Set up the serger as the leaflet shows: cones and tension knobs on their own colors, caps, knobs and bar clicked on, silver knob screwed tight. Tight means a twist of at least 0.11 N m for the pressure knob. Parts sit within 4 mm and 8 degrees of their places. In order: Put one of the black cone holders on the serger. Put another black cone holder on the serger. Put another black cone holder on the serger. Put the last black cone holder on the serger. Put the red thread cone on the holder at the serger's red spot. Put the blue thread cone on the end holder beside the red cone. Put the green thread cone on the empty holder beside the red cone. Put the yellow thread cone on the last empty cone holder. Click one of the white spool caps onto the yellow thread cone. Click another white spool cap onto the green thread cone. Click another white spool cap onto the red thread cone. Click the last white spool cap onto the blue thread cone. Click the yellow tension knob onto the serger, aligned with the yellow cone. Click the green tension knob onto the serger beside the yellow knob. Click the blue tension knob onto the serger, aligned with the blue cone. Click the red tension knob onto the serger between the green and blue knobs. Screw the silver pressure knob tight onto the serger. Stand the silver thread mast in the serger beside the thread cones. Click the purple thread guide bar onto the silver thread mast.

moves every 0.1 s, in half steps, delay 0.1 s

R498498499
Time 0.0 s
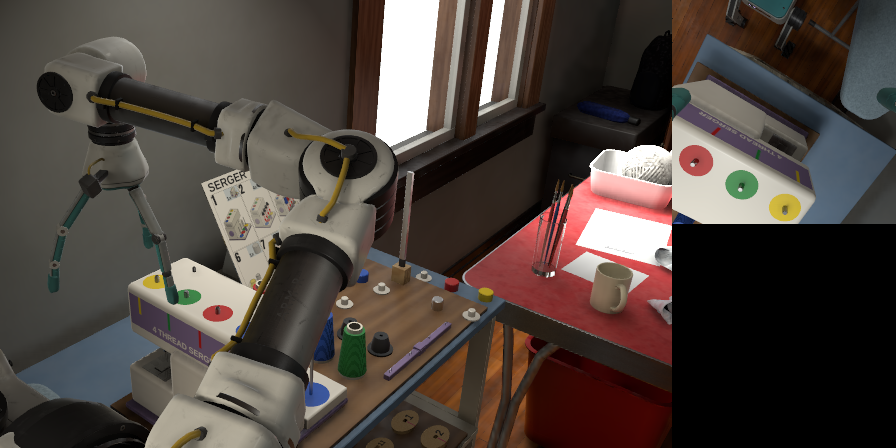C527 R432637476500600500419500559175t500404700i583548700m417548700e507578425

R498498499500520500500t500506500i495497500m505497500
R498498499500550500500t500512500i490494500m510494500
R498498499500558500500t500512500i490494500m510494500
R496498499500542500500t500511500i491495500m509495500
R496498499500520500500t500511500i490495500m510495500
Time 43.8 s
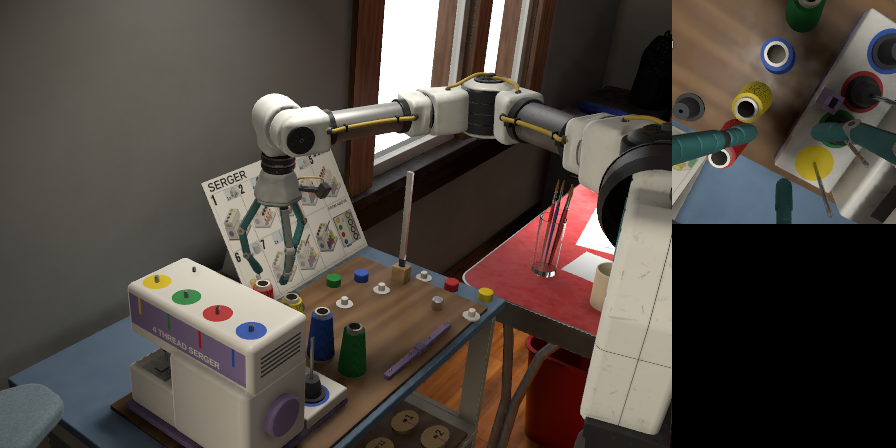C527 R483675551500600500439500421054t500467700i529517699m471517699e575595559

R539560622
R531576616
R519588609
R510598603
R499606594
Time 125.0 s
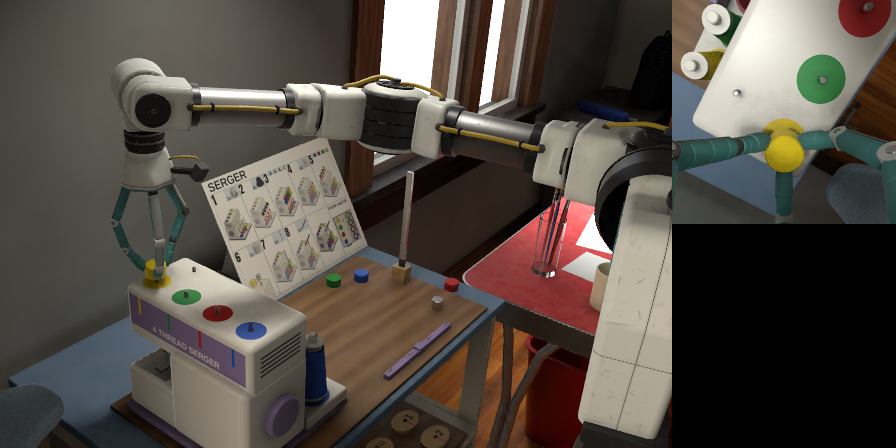C527 R435652507500600501439501421026t500481697i517510699m483510698e526589516

R501540496e499516497
R501536496
hold
R501510496
R501494496t500540482i450471469
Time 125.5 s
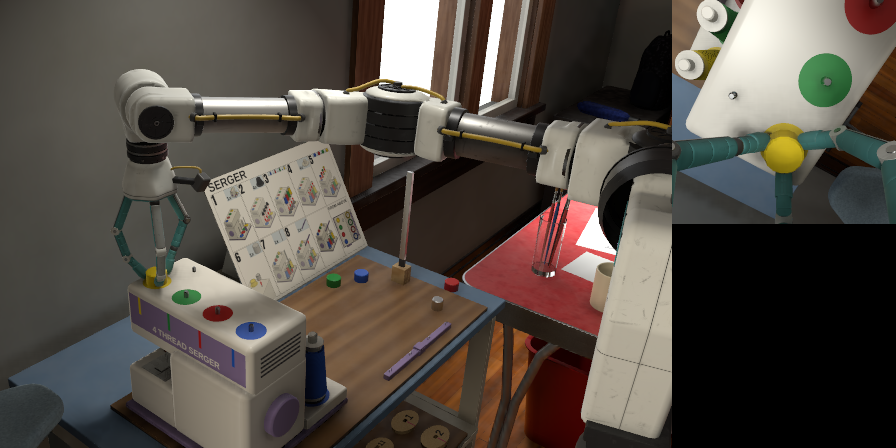C527 R435655507500600501439501421026t500481697i517510698m483510698e526590516

R501490496
R502486494
hold
Rt500538483i450469468m549471470
hold
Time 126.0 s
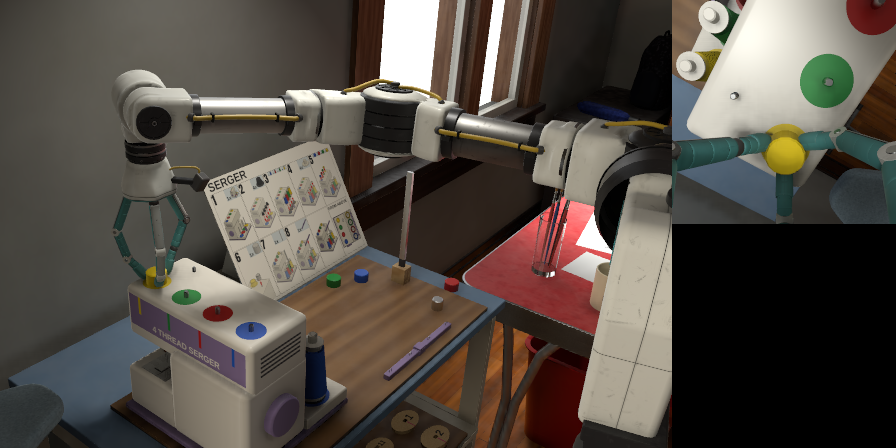C527 R435655507501600501439501421025t500482697i516511699m483510698e527589516

hold
R502492494t500520493i472483488m527484489
R502496494t500501500i499500500m500500501
R502494494t500499500i501501500m499500500
R501488496t500499500i501501500m499500500
R503470499t500499499i501501499m499500499
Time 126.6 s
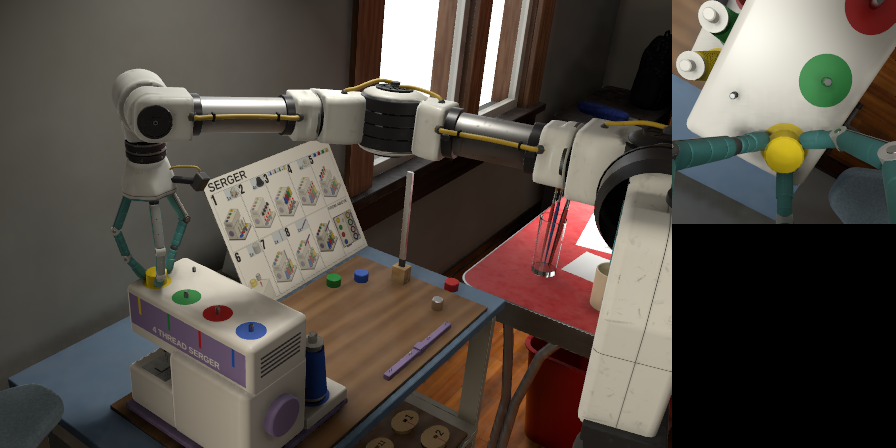C527 R435655507500600501439501421031t500478697i519512699m481511699e527589516

R509450506t500499499i502501499m499501499
R531446536t500491501i509505500m492505500
R555460572t500490502i509504501
R575488602m493504501e566498598
R585512614t500498501
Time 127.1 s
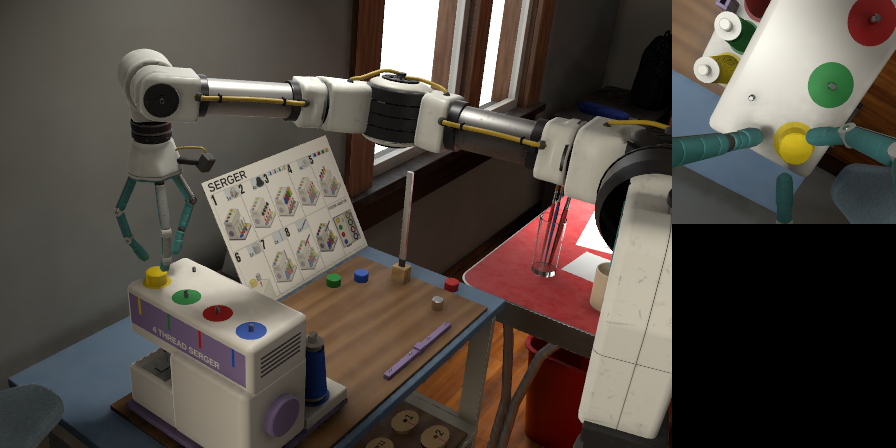C527 R439647513500600501439501421049t500469698i527516699m474516699e532587526

R587532615t500499501
R584542612
R583550609
R581554608
R581558608
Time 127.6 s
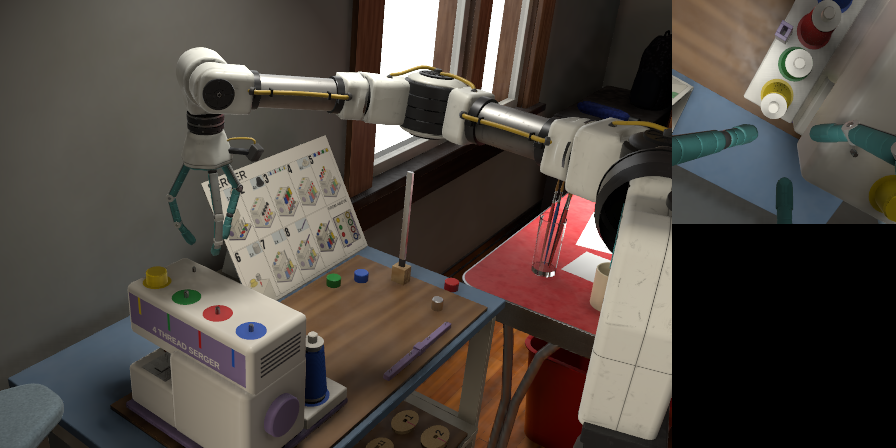C527 R456655537500600501439501421052t500467699i528516700m472517699e549592544

R579558608e580526554
R580560606e576524548
R578562605e572520542
R578566605
R578568605
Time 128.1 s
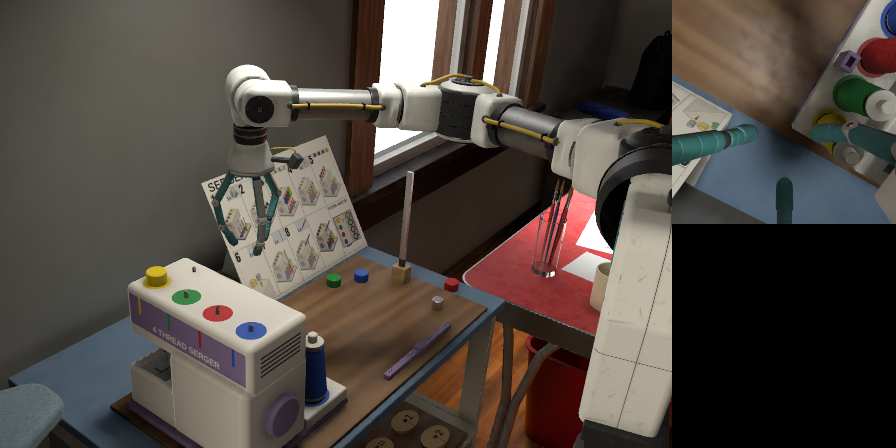C527 R471667560500600500439501421052t500467699i528516700m472517699e565597555

R578568605
R578568605
R577570602
R575572602500500500500
R575574602
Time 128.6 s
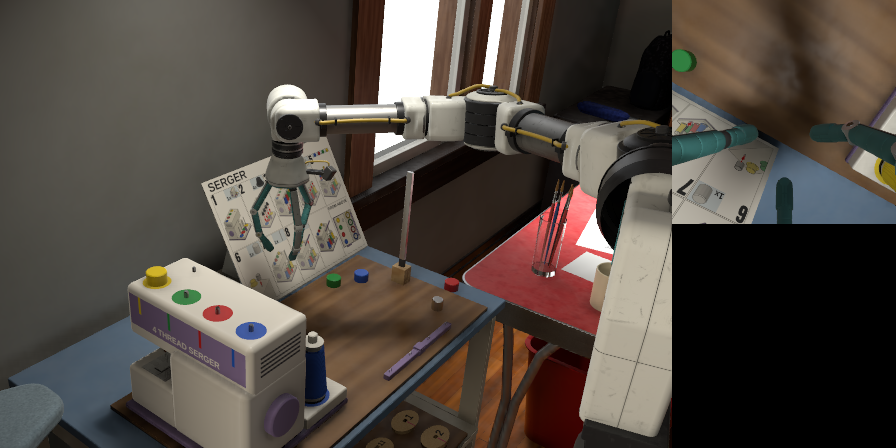C527 R487682581500600500439500421052t500467699i528516700m472517699e577603559

R574576599e530524506
R574578599e521524502
R575580597e512526498
R573584596
R567586590
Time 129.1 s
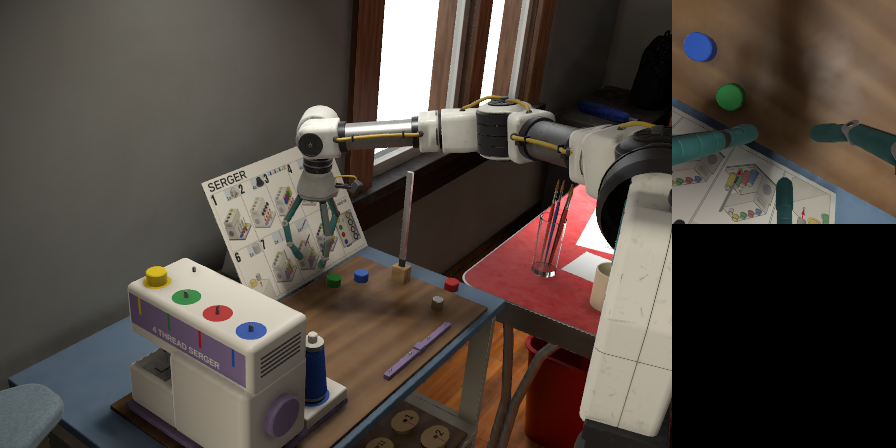C527 R501698602501600499439500421052t500467699i528516700m472517699e582608560

R551578566
R532564539
R516540515
hold
hold
